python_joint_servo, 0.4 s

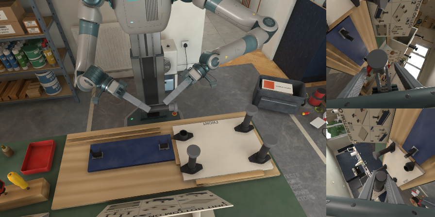R joints 23 19 -18 117 58 -68 -79, 625 -39 1118, 48 78 -40, -64 -1 -77, 30. L joints 64 50 -83 119 48 -21 -33, 611 42 1131, 45 -80 -39, 65 0 76, 84. Torso joints 874. Base. Camera 1227 -32 1749, -68 7 -73, 13 99 -3
right.servo_j([0.396, 0.336, -0.307, 2.046, 1.011, -1.195, -1.377])
right.gripper.move(0.030)
left.servo_j([1.121, 0.879, -1.452, 2.078, 0.845, -0.360, -0.581])
left.gripper.move(0.084)
torso.move(0.874)
base.move(0.000, 0.000, 0.000)

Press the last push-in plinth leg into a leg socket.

right.servo_j([0.393, 0.334, -0.304, 2.045, 1.021, -1.189, -1.378])
right.gripper.move(0.021)
left.servo_j([1.086, 0.814, -1.426, 2.029, 0.797, -0.378, -0.561])
